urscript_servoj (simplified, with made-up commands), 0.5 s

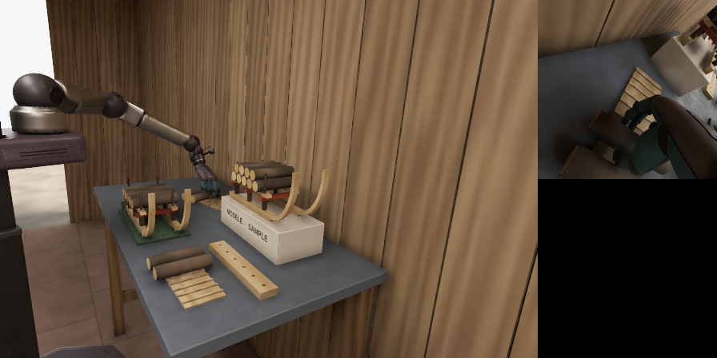R joints -32 96 -61 54 -139 -55 -94, 671 -8 30, 0 10 -99, 5 -99 -10, 39, tips 15 20 124, 23 74 125, 6 74 126, -10 40 66, -22 39 59. Torso joints 846. Base. Camera -265 -1095 465, 76 60 -24, 63 -77 4
servoj([-0.5636, 1.6692, -1.0565, 0.9361, -2.4248, -0.9686, -1.6387])
rq_move(151)
set_thumb([0.015, 0.020, 0.124])
set_index([0.023, 0.074, 0.125])
set_middle([0.006, 0.074, 0.126])
set_ring([-0.010, 0.040, 0.066])
set_little([-0.022, 0.039, 0.059])
set_torso([0.846])
set_base([0.000, 0.000, 0.0000])

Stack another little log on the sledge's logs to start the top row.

rq_move(205)
set_thumb([0.015, 0.026, 0.123])
set_index([0.023, 0.069, 0.125])
set_middle([0.006, 0.068, 0.125])
set_little([-0.021, 0.039, 0.059])
